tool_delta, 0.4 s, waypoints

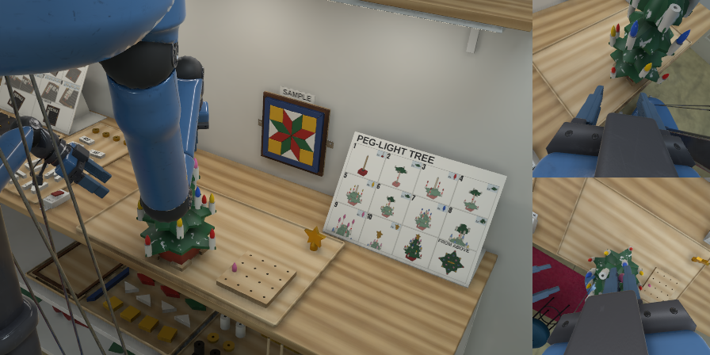R -166 687 1278, -3 96 27, 99 -1 13, 12. L -384 791 1243, 71 70 11, 15 0 -99, 62. Base. Camera 989, 2 52 85, 100 -4 0

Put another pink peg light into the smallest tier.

R501457500500500499488 L500500500 B500500500
